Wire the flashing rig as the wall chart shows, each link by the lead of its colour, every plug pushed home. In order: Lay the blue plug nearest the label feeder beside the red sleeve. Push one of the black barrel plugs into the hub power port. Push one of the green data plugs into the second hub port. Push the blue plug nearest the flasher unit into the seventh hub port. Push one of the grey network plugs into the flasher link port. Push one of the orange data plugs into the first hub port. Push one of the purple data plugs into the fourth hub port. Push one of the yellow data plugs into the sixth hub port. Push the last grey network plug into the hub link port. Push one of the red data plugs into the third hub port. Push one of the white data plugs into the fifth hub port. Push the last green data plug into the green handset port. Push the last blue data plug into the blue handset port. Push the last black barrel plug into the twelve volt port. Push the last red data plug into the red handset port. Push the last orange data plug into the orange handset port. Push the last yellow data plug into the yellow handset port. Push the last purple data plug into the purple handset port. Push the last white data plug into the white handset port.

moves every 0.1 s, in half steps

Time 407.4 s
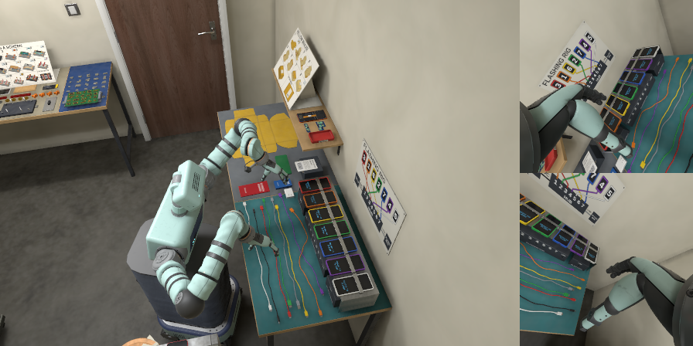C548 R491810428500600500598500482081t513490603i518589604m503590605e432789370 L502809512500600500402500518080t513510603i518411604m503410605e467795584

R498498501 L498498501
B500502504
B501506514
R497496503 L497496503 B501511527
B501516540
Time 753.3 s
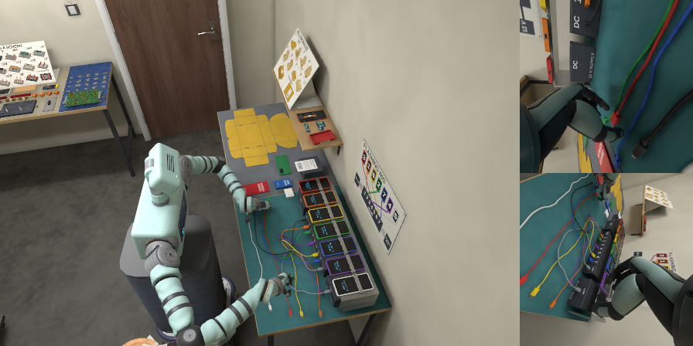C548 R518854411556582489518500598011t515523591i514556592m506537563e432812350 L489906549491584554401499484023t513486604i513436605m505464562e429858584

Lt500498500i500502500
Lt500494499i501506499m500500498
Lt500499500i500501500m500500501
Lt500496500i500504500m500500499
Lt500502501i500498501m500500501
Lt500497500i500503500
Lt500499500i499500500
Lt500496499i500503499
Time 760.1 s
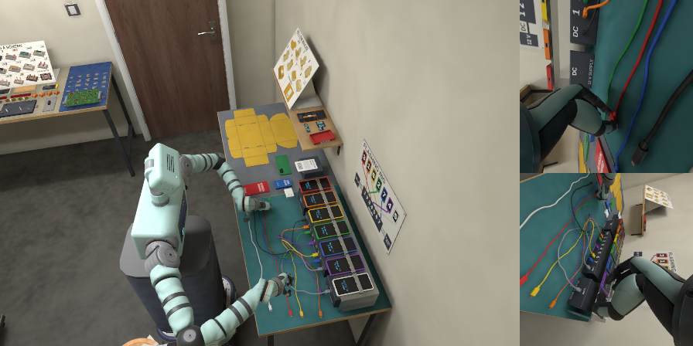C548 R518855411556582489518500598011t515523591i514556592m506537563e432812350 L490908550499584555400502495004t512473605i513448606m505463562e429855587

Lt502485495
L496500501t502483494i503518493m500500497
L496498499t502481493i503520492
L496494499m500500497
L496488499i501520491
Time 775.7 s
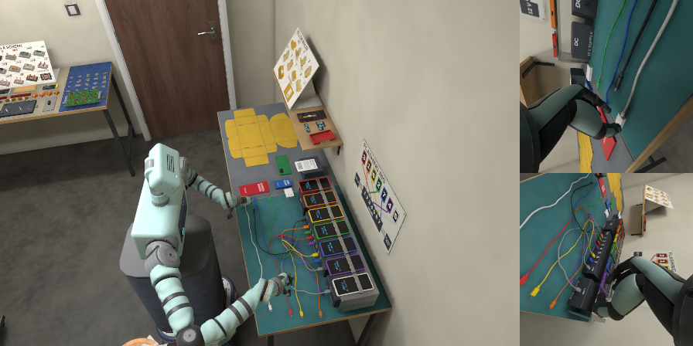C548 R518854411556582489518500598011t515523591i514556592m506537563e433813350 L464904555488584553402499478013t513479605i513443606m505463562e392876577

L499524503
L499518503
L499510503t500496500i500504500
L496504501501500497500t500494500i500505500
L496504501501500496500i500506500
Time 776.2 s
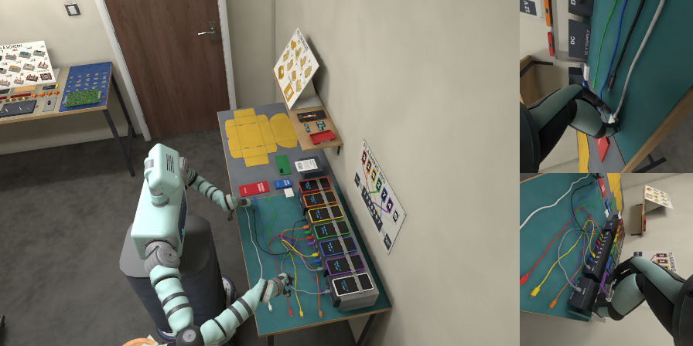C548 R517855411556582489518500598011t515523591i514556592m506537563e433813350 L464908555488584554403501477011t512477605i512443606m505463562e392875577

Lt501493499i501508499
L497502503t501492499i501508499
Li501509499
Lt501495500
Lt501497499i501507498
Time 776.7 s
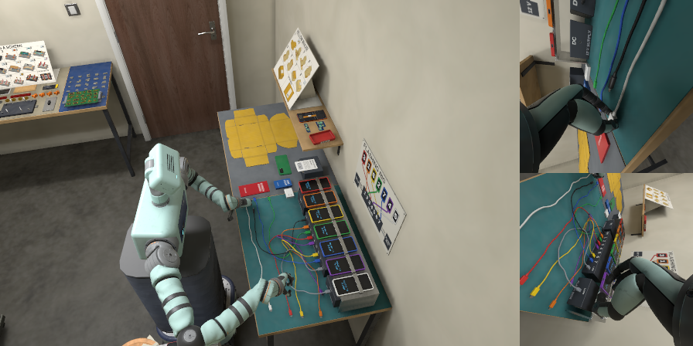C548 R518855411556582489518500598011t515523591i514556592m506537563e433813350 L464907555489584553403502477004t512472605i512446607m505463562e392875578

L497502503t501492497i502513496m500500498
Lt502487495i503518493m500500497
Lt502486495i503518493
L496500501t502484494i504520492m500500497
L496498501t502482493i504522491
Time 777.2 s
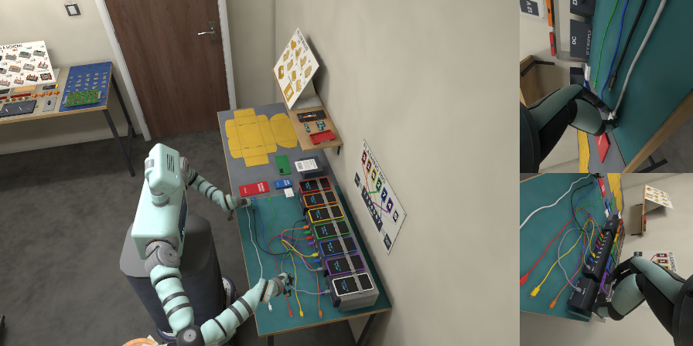C548 R518855411556582489518500598011t515523591i514556592m506537563e433813350 L464907556489584554403502477003t512471604i514448606m506463558e392875578

L496494499m500500497
L497488499t503482493
L502478499500504500500t503485494i501519492m500500497
L512470498500508500500t503490497i500513496
L520462497500514500500t503492498i502510497m500500498
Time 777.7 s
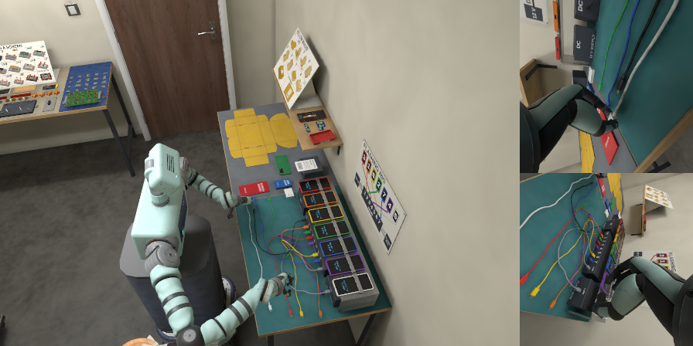C548 R518854411556582489518500598011t515523591i514556592m506537563e433813350 L466902555491584554402501482003t512472604i513449606m506463555e392875578

L530456496500522500500m500500498
L540452494500528500500e545474531
L547448494500532500500t501490497m500499499e551466537
L550448493499534503500e554460538
L552448490499534503500t500489496i501511496
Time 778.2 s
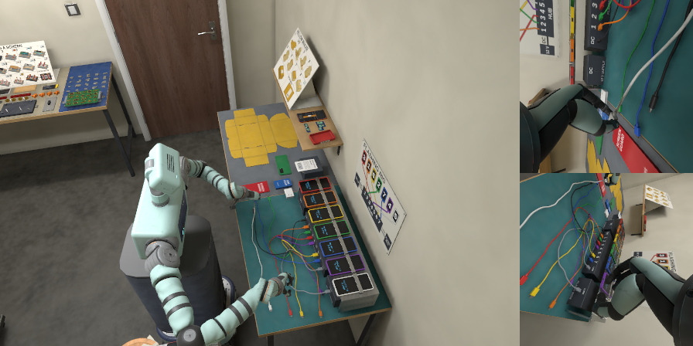C548 R518854411556582489518500598011t515523591i514556592m506537563e433813350 L479889553506584554401500511004t513472605i513449606m506462553e404868586

L552450486500536500500
L551458477499536498500t501487496i502513496
L551466465498534501500t502485495i503515495
L552476450498534501500t502483494i503517494
L553486434499534498500t502482493i503519492
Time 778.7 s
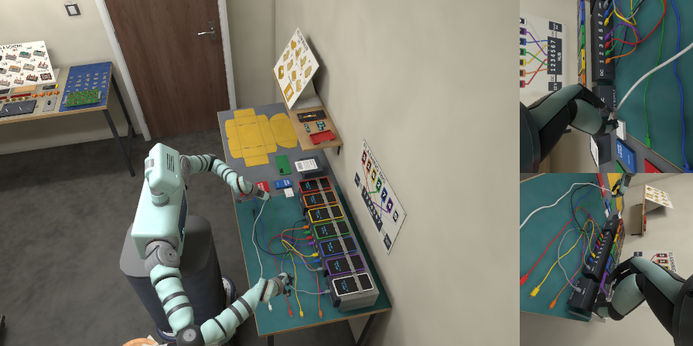C548 R518854411556582489518500598011t515523591i514556592m506537563e432812350 L495880543523584549410500543004t512472604i514449606m506462553e419859589

L553494424499534498500t503480492i503520491
L553500415498534501500
L552502414498534501500
L552502414497534499500
L552500414497536499500
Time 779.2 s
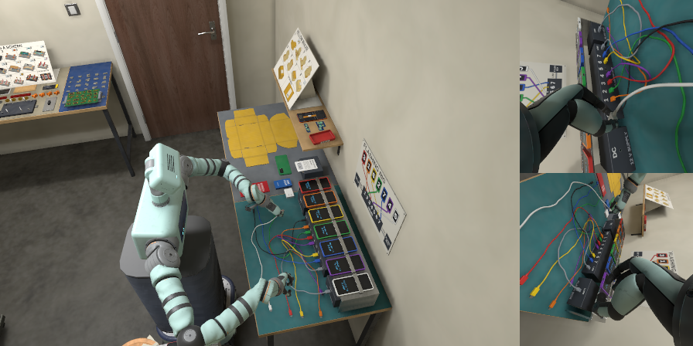C548 R518855411556582489518500598011t515523591i514556592m506537563e432812350 L511881519537584540428500569003t512472604i513449605m506462553e436858579

L553500415499536498500
L553502415499534498500
L553502415498534501500
L551504418498534501500
L550506421497532499500
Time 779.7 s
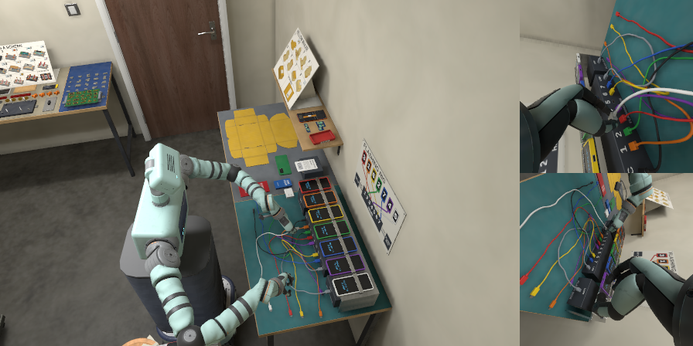C548 R518855411556582489519500598011t515523591i514556592m506537563e432812350 L527882495548584526454499589003t512472604i513449605m506462553e451853565

L547514430499530496500
L543526442501530496500
L538536457501526496500
L534542469498522494500
L529544479498516494500
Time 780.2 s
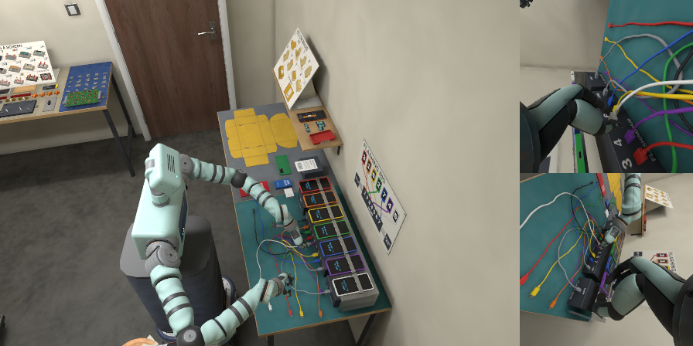C548 R518855411556582489518500598011t515523591i514556592m506537563e432812350 L539891481556582513476500597003t512472604i513449605m506462553e459849552

L523542487501512496500
L517532494501508497500
L510522499
L504514501t503483494i503517494
L501506502t502489497i502511497
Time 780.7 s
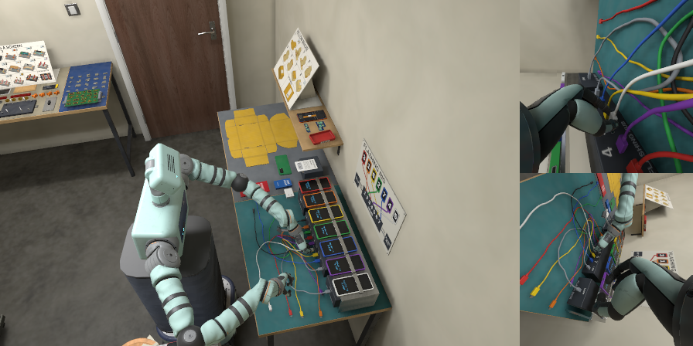C548 R518855411556582489518500598011t515523591i514556592m506537563e432812350 L543898480557581511481500598004t512472604i514449606m506462553e461849545

Lt502491497i501509497
L496498501
hold
Lt501490497
L497498503499502498500
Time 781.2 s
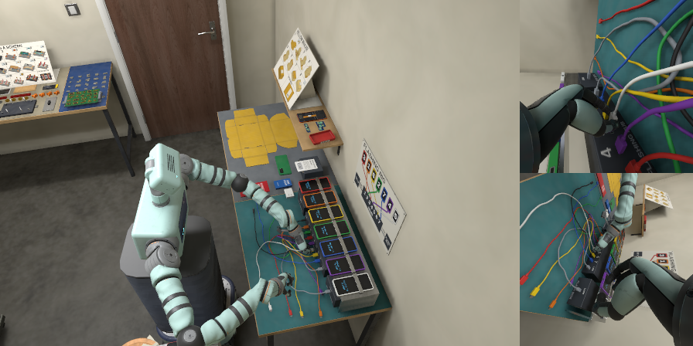C548 R518855411556582489518500598011t515523591i514556592m506537563e432812350 L543899480558581511481500598004t513472604i514449606m506462553e460849545

L499498504497500497500
L501498508494498496500
L503498508496500495500
L504496505
L503496503503502501500
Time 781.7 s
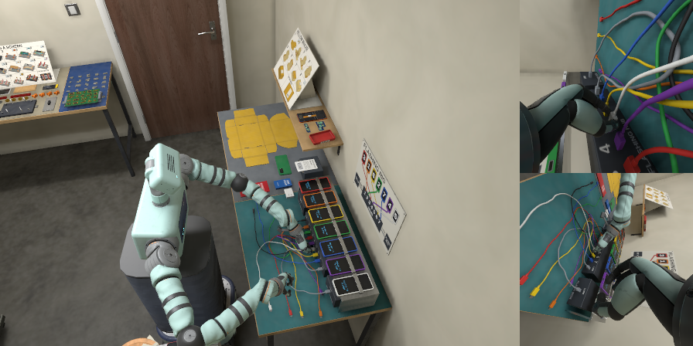C548 R518854411556582489518500598011t515523591i514556592m506537563e432812350 L544899481560580509481503598004t513472604i514449606m506462553e460850546

L503496503507506502500
L503496503509508501500t501489497i501510497
L504498505506506500500t501487496i501512496
L501498504504504501500t501485495i502514495
L501498504t501483494i503516494
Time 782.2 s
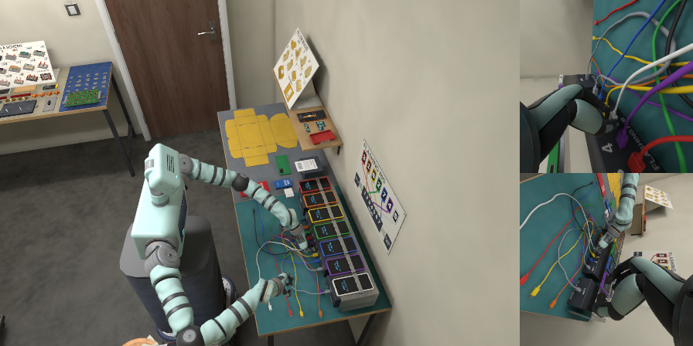C548 R517854411556582489518500598011t515523591i514556592m506537563e432812350 L545899481559580511486497599004t514472604i513449606m506462553e462847544

L501498504t501481493i503518493
Lt501480492i503520492
Lt501477490i503523490
L501498504502502499500t502472486i506528486
L503498503504504501500t502471486i506529485
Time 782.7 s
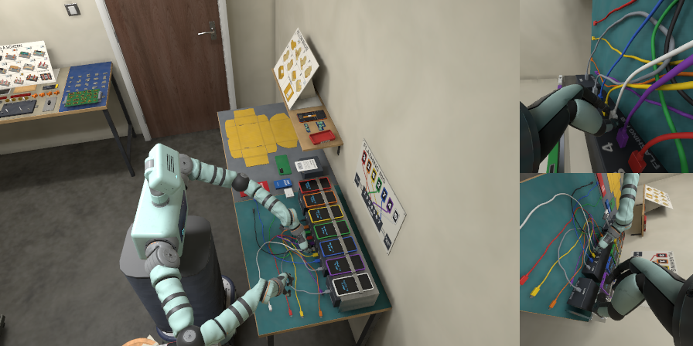C548 R517854411556582489518500598011t515523591i514556592m506537563e432812350 L545899481559580511487496599003t514471604i514449606m506462553e462847544

L503498503504504501500
L504498505
L506498506502502499500
L506498506
L507498508
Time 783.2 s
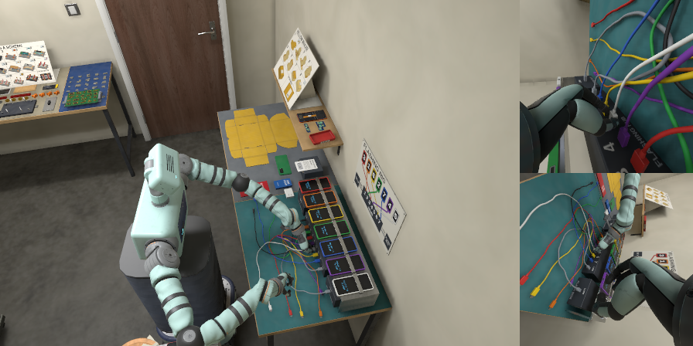C548 R517854411556582489518500598011t515523591i514556592m506537563e432812350 L546899481560580511490494599002t515471604i513449605m506462553e463846543

hold
L507500508
L508500510t499472486
L510500509
L510500509
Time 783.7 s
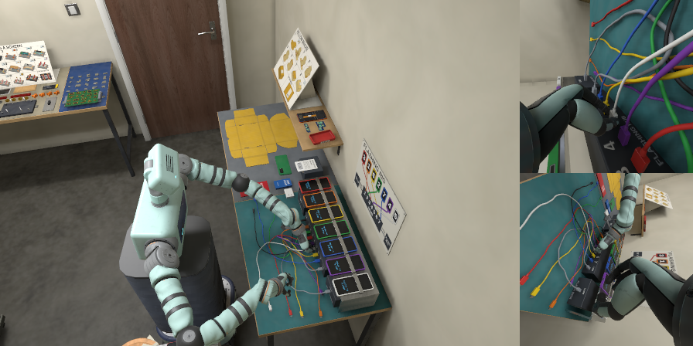C548 R517854411556582489518500598011t515523591i514556592m506537563e433812350 L546898481560580511490494599002t516470604i513449605m506462553e463845542

L510500509
L509500507
L507500508t499473486i506530484
L507498508
hold
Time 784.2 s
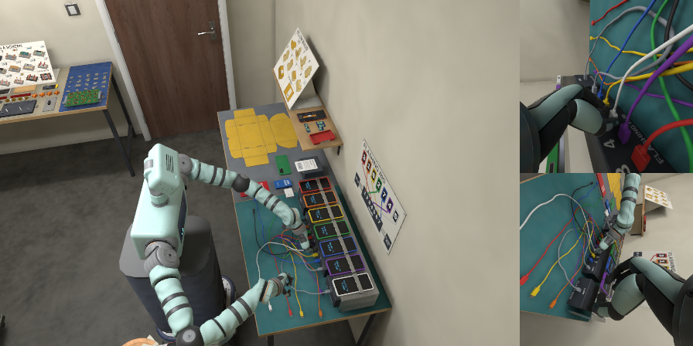C548 R517854411557582489518500598011t515523591i514556592m506537563e433812350 L547899482559580511490494599002t515470604i513449606m506462553e463845541

L507500508
hold
hold
L502500506
L496500506t498479491i504524489
Lt499493498i501509498
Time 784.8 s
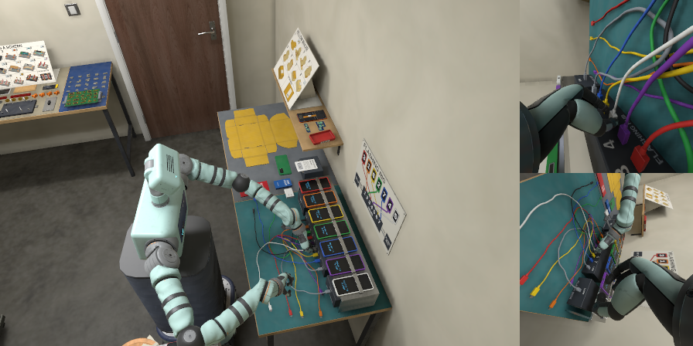C548 R518855411556582489518500598011t515523591i514556592m506537563e433813350 L547899482560580511490494599003t514470604i513448606m506462553e463845542

Lt501500500i500499500
Lt501501500
Lt500502500i500499500
Lt500503500i500499500
Lt500504500i500498499
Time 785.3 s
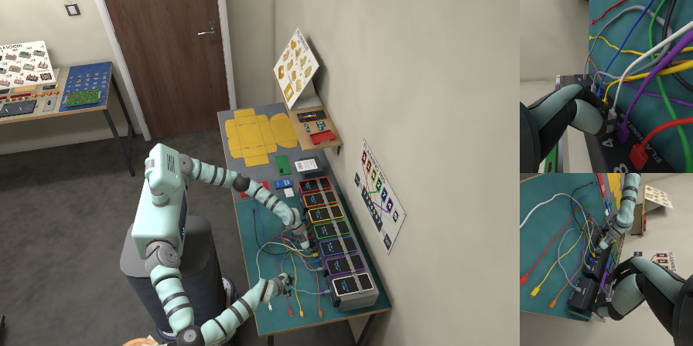C548 R518855411556582489518500598011t515523591i514556592m506537563e432812350 L547899482560580511490494599007t515472604i513444606m506462553e463845542

Lt500504500i500498499
Lt500504500
Lt500505500i500498500
Li501498500
Lt501505501
Lt501506501
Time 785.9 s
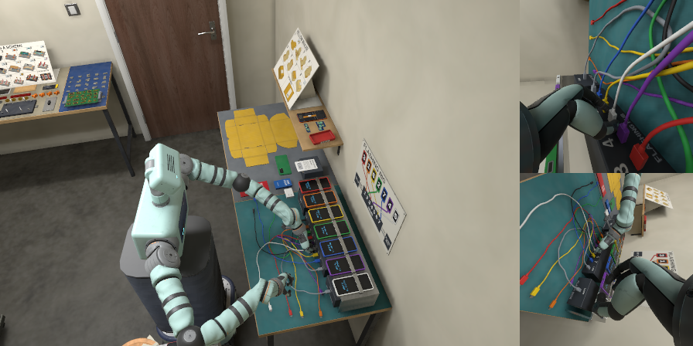C548 R518855411556582489518500598011t515523591i514556592m506537563e432812350 L547899482560580511490494599008t515474603i514443605m506462553e463845542

Li500498500
hold
L497496503t501506502
L494492502t501506502i499498501
L490484501t501506502
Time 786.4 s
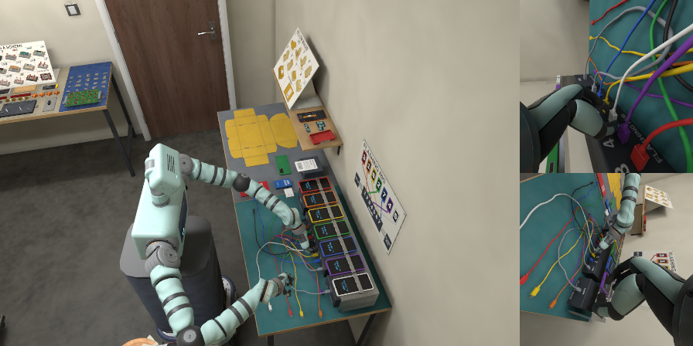C548 R518855411556582489518500598011t515523591i514556592m506537563e432812350 L547898482560580511490494599011t515476604i514442605m506462553e463845543

L481468500t502506501i500500501
L470450498i500502500
L456434495t499500500m500501503
L444426490t498497500m500500505e501480544
L434428487t497497500m500500505
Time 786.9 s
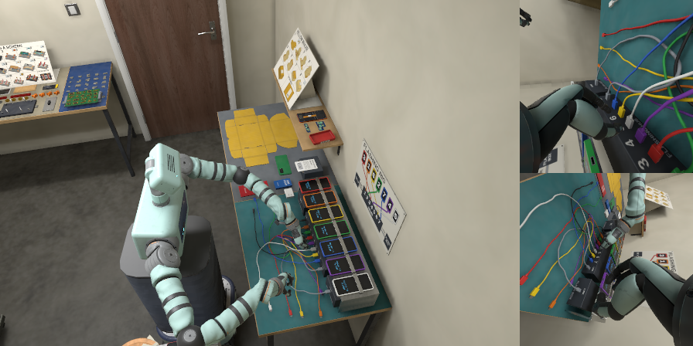C548 R518854411556582489518500598011t515523591i514556592m506537563e432812350 L538885481560579511489494599014t515479604i513443606m506463556e462843553

L431438486i500501500m500500505
L443458489m500500502
L461474493t499500500m500500502
L480486497
L492494501
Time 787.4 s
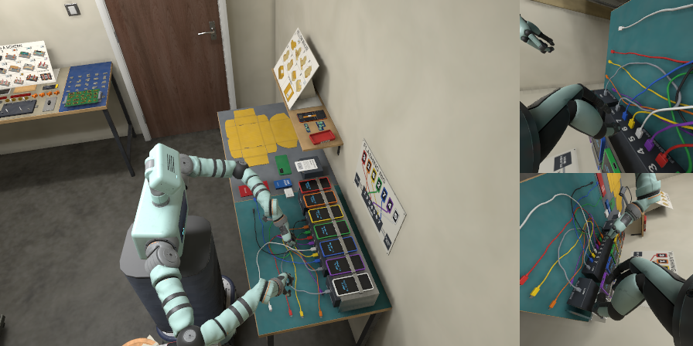C548 R518855411556582489518500598011t515523591i514556592m506537563e432812350 L525875478560579511489494599012t513478604i513444606m506462560e461841559

Lm499500501
hold
hold
Lt499503501i499495501m500501501
Lt500513502i499485501
Lt500524501i500475500
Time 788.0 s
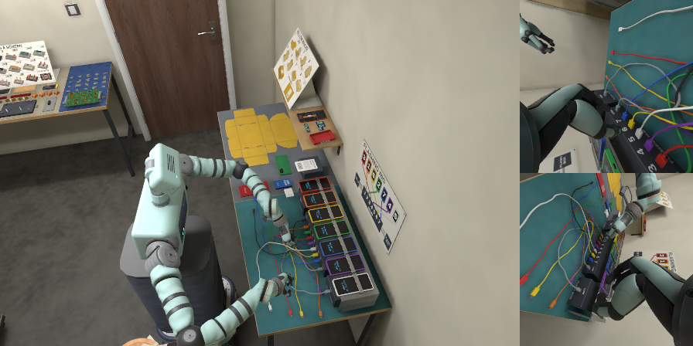C548 R518855411556582489518500598011t515523591i514556592m506537563e432812350 L525875478560579511490494599024t513485606i512434607m505463562e461841559

Lt500527498i500474497m500500501
Lt500521497i500482497
hold
hold
hold
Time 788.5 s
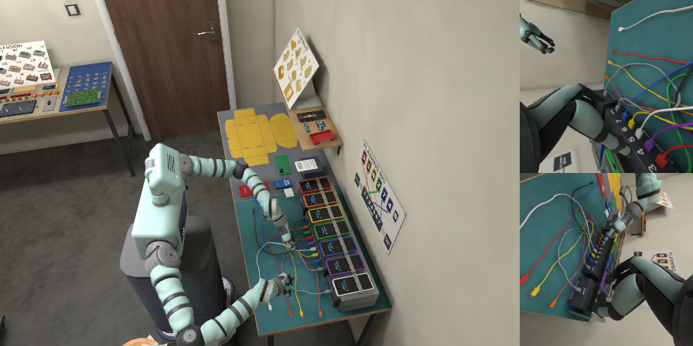C548 R518855411556582489518500598011t515523591i514556592m506537563e432812350 L525875478560580511490494599060t513510603i512411604m505463563e461841559

L496498508500496500500t500498501i500502501
L493498517500490500500t500497501i500503501
L488498532500484500500
L483500542499478498500t500498501i500505501
L481500554499472498500t500495500
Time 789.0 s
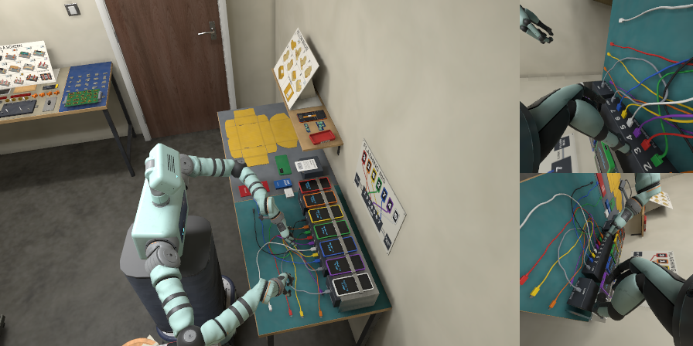C548 R518855411556582489518500598011t515523591i514556592m506537563e432812350 L522876486558579519475494597054t513507604i512416605m505463563e459843563

L479502561499468498500t500495501i500505501
L478502563499466498500t500485502i500515502m500500498
L478502563500464500500t500498499i500503496m500501500
L479502565500464500500t500497494i500500494m500501500
L479502565501466497500t500500492i500499491m500500501
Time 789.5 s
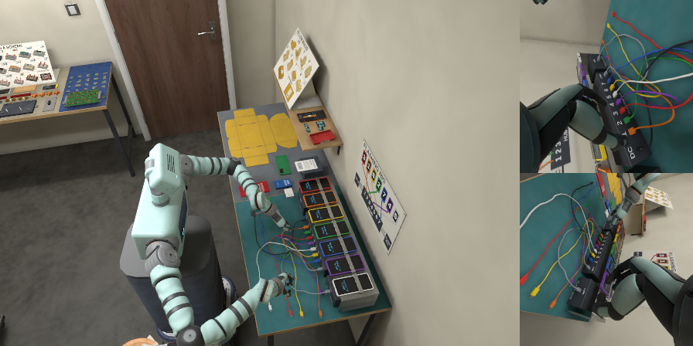C548 R518855411556582489518500598011t515523591i514556592m506537563e432812350 L517877504549579536445496583041t513497603i513424602m505464562e451848572

L480502564501464497500t500494488i500506488
L480502564500464500500t500491490i500505492
L479500565500464500500t500491493i500503495
L478502563501464497500t500496496i501505498
L479502565501466497500t501493499i501504499
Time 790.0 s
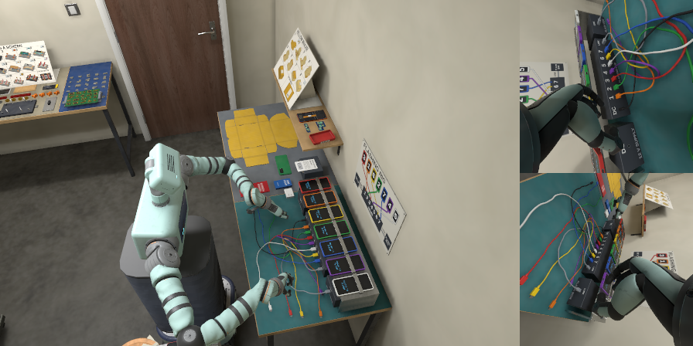C548 R518855411556582489518500598011t515523591i514556592m506537563e432812350 L511878522536579550420497560027t513487591i513433592m505463563e443853577

L479502565502466499500t501495499i501506499
L480506564500464500500i500505500
L480510564500464500500t500499500i500505500
L479514565502464499500i500505500
L479520565502464499500t500499500i501505500e472514510
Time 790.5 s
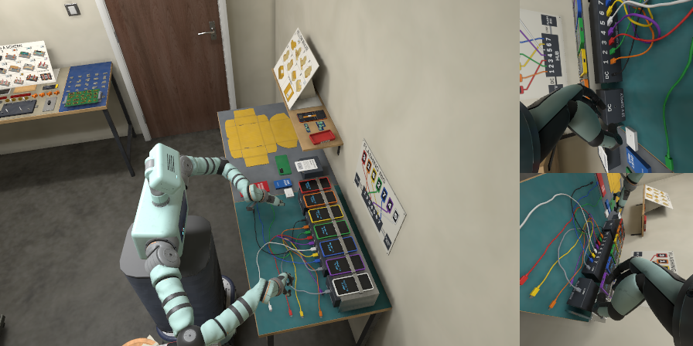C548 R518855411556582489518500598011t515523591i514556592m506537563e432812350 L505881540517579559405498530018t514483591i514440591m505463563e434857581

L479524565501466497500t500498500
L479526567501466497500t500496500i500502500
L481526566500464500500t500499500i500502500
L480526564500464500500t501494498i501506498m500500498
L480530558500468500500t501499500i500501500m501500500
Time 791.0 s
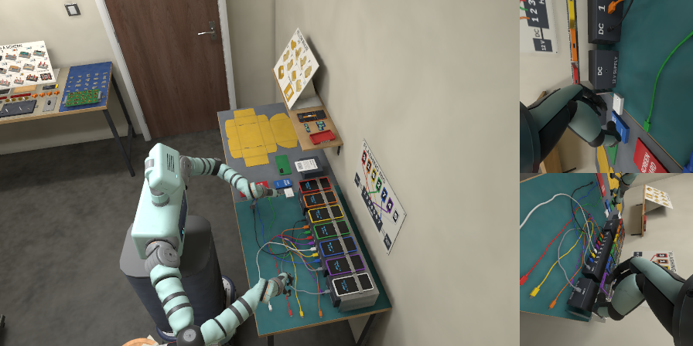C548 R518855411556582489518500598011t515523591i514556592m506537563e432812350 L499889558498579561400499497011t514478590i515446591m505463562e426861583

L484534550499472498500t500496499i500503499m500500499e484508502
L489540536501476497500t500501501i499497501m500500501e490508497
L492544524502480499500
L496542512500486500500
L497538503500490500500
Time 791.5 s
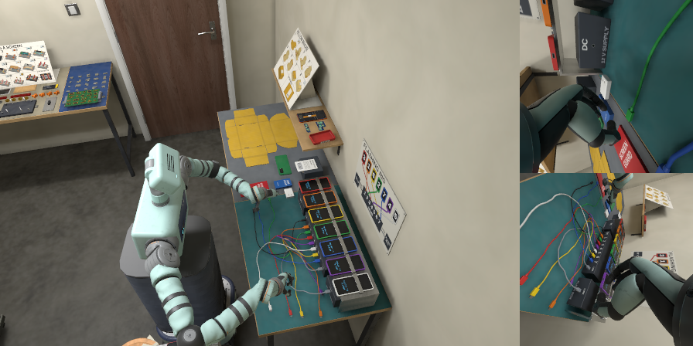C548 R518854411556582489518500598011t515523591i514556592m506537563e432812350 L497901566486579560402500478012t514478591i514443591m505464562e422864582

L498526501500494500500
L497516499
hold
L498500501
L498498501500498500500
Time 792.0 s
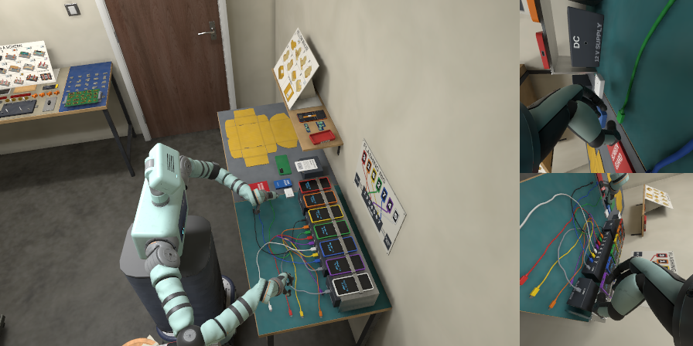C548 R518854411556582489518500598011t515523591i514556592m506537563e432812350 L497905566485579560403500476012t514478591i514443591m505464562e422866581

hold
hold
L499504503
L499514503499498498500
L499522503499496498500
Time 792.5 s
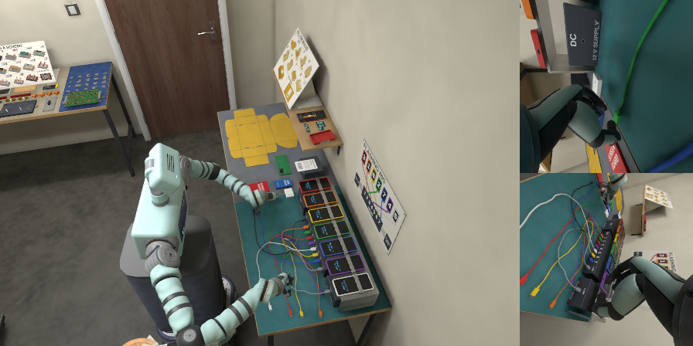C548 R518854411556582489518500598011t515523591i514556592m506537563e432812350 L497907566485579559403500475012t514478591i514443591m505464562e422866580

L497524503500494500500
L497518503
L498510501t500497500i500503500
L498504501501500496500t501495500i501505500e503496503
L498504501502500493500
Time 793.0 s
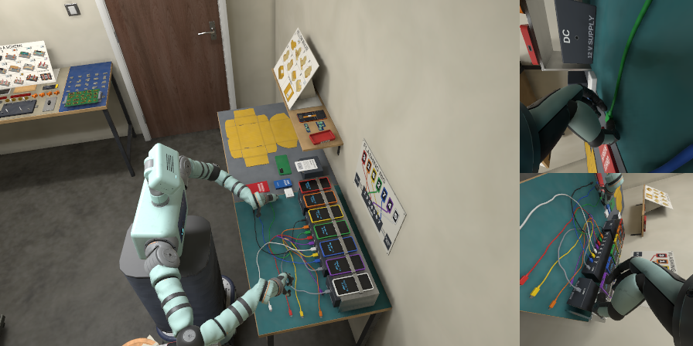C548 R517854411556582489518500598011t515523591i514556592m506537563e432812350 L497910566485579560404503472009t513476590i514445592m505464562e422867579

hold
L498502501i500505500
hold
Lt501498500i501505500
Lt501497500i501506500
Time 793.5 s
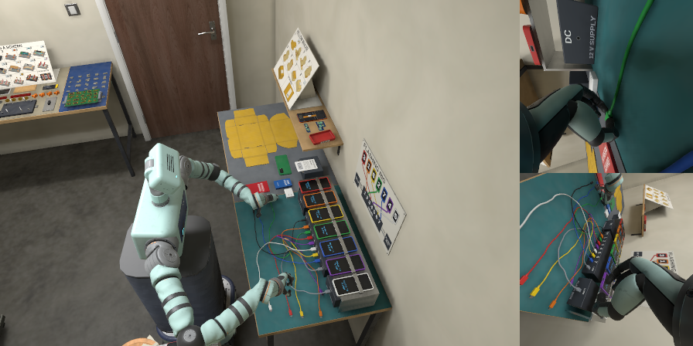C548 R518855411556582489518500598011t515523591i514556592m506537563e433812350 L497910566486579560404504472006t514474590i515447592m505464562e422867579

hold
Li501506499
Lt500498500i501507499
Lt500502500
L494502500t501496497i502507496m500500499
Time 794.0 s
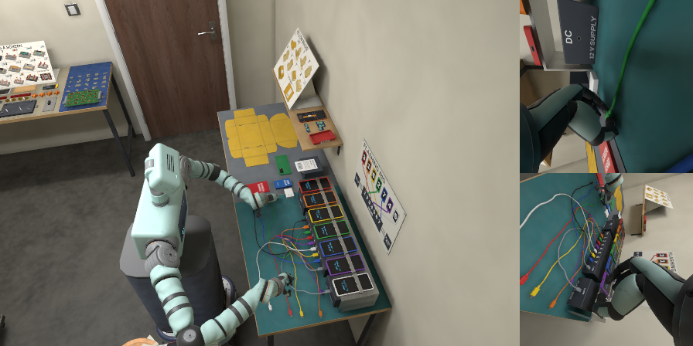C548 R518855411556582489518500598011t515523591i514556592m506537563e432812350 L497910566486579560404504472003t514473591i515449593m505464562e422867579

Lt502489494i503513492m500500497
Lt502483490i503516488
L496500499t502485491i502515490m500500497
Lt502484491i501516490m500500497
hold
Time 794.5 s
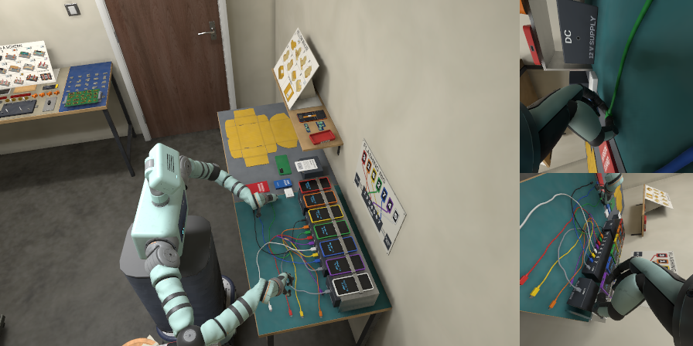C548 R518855411556582489518500598011t515523591i514556592m506537563e432812350 L497910566485579560404503472002t515471590i515450592m505463558e422867579

Lm500500497
L497498503
L497494503
L498488501500502500500m500500498
L499480498t501488494i502512493m500500498
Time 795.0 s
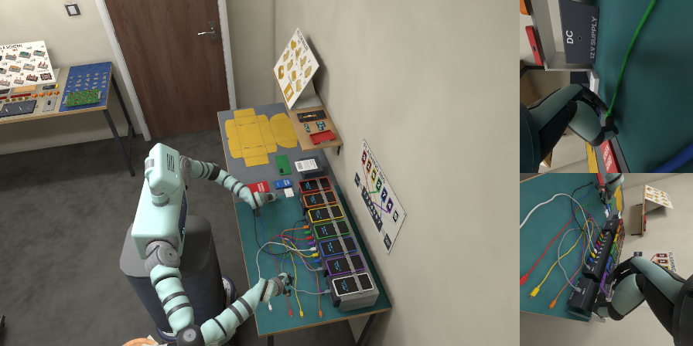C548 R518854411556582489518500598011t515523591i514556592m506537563e432812350 L497909566486579560404503473001t515471590i515450592m505463555e422867580

L499470496500506500500t501493496i502508496m500500498
L500460494500514500500m500499498
L499454492500520500500
L500450487501526502500t501493497e504470530
L501446485501532502500t501492496i500509495
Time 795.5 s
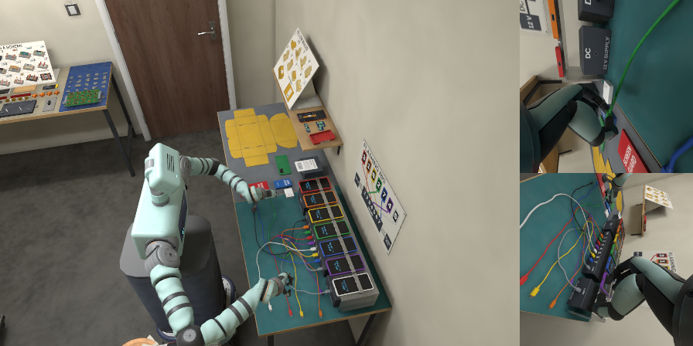C548 R518854411556582489518500598011t515523591i514556592m506537563e432812350 L498897564497579562400503491002t515471590i516451592m505462552e422862585

L503444484499534503500t502490495i501510494
L503444484499534503500t502488494i501512493
L502444482499534503500t502486493i502513492
L506448475499534503500t502485491i500515490
L511454464501536502500t503484490i498516489
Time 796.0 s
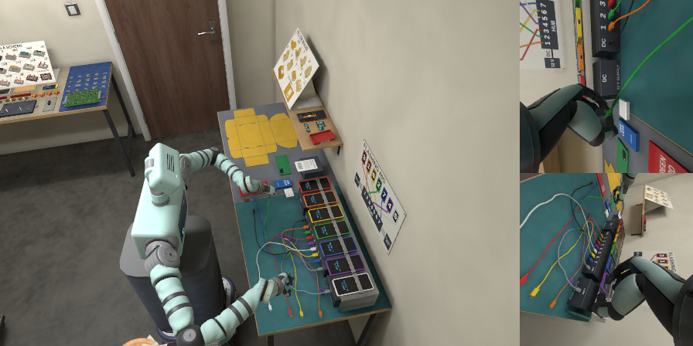C548 R518854411556582489518500598011t515523591i514556592m506537563e432812350 L500883557515579560403500525002t515471590i516451592m505462552e423852594

L516464450500536500500t503485492i501515491e527472505
L522472437498534501500t503484491i503516490
L527476427498534501500t502483490
L530480417500536500500
L532484412500536500500
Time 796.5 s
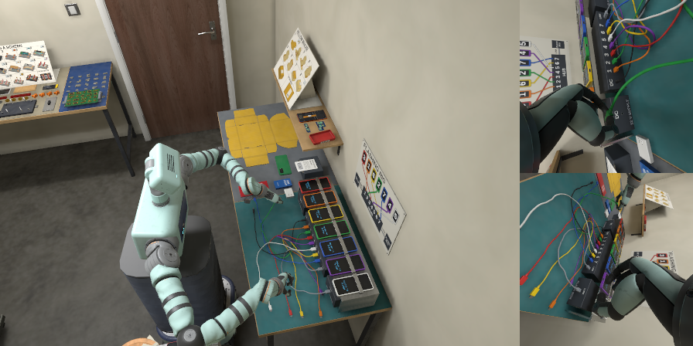C548 R518854411556582489518500598011t515523591i514556592m506537563e432812350 L508876537534579552417500556002t516471590i515451592m505462552e433848590

L532484412498536501500
L532484412497536499500
L531484415497536499500
L531484415498536501500
L533484414500536500500
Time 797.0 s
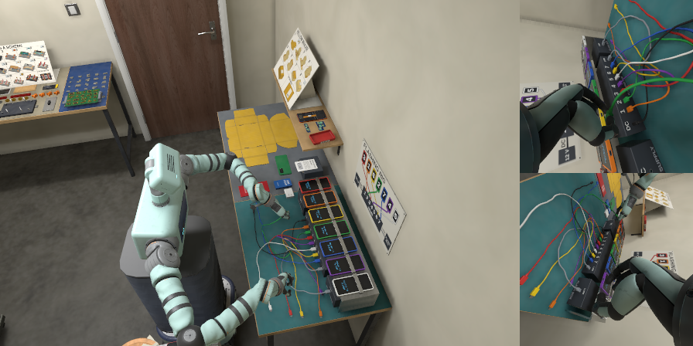C548 R518854411556582489519500598011t515523591i514556592m506537563e432812350 L518873512549579537441499580002t516471590i515451592m505462552e446846580

L534486418499536498500
L536488421498534501500
L541494430497532503500
L546500443497530503500
L549508459495526504500
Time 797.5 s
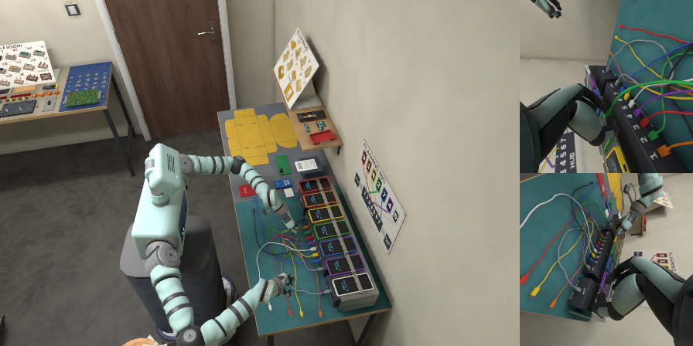C548 R518855411556582489518500598011t515523591i514556592m506537563e432812350 L530872492556580520468499595002t516471590i515451592m505462552e457841567

L552518473496522506500
L552520484498518505500
L546520492497514503500
L535516498497508503500
L524512502498504501500
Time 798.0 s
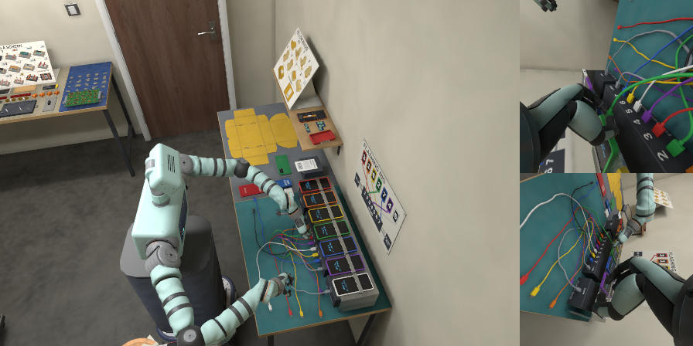C548 R518855411556582489518500598011t515523591i514556592m506537563e432812350 L543877488555583511481500598002t516471590i515451592m505462552e463838558

L513506502
L508502504500500500500t501484490
L503500503t500488493i502512493
Lt499493496i501507496
L496498501
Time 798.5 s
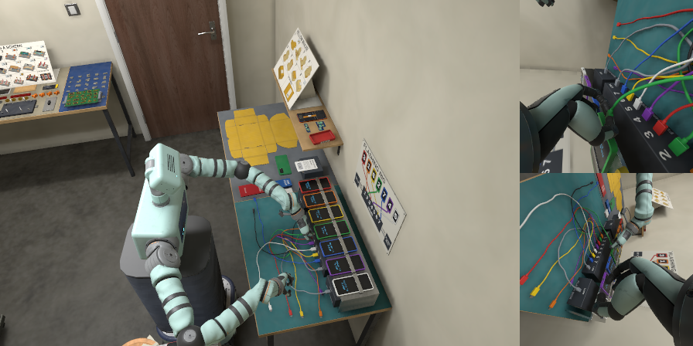C548 R518855411556582489518500598011t515523591i514556592m506537563e432812350 L545879489555583511481500598002t515471590i518451593m505462552e464838556

Lt501493496
hold
hold
hold
L499496504496504508500
